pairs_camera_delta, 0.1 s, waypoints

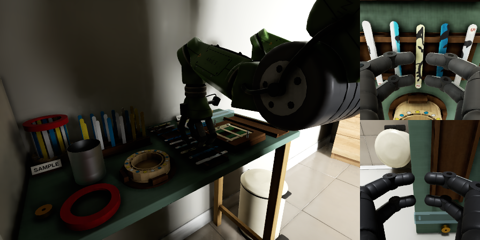R 330 -68 798, 4 95 32, -83 21 -51, 12, tips 18 -14 131, 18 14 130, -18 14 131, -18 -14 130. L 50 75 555, 4 95 32, 54 25 -80, 13, tips 18 14 130, 18 -15 131, -18 -15 131, -18 15 130. Base. Camera 280, -4 -94 -33

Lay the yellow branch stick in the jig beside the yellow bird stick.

R: position x=+1 y=+0 z=+0 rotation rx=+0.1 ry=+0.6 rz=+0.3 grip=-1 thumb thumb_x=+0 thumb_y=+2 thumb_z=-1 index index_x=+0 index_y=-1 index_z=+0 middle middle_x=+0 middle_y=+0 middle_z=+0 ring ring_x=+0 ring_y=+2 ring_z=+0 | L: position x=+1 y=+2 z=+1 rotation rx=+0.0 ry=+0.0 rz=+0.2 grip=-1 thumb thumb_x=+0 thumb_y=-1 thumb_z=+0 index index_x=+0 index_y=+0 index_z=-1 middle middle_x=+0 middle_y=+0 middle_z=+0 ring ring_x=+0 ring_y=+0 ring_z=+0 | base forward=+0 left=+0 turn_left=+0.0
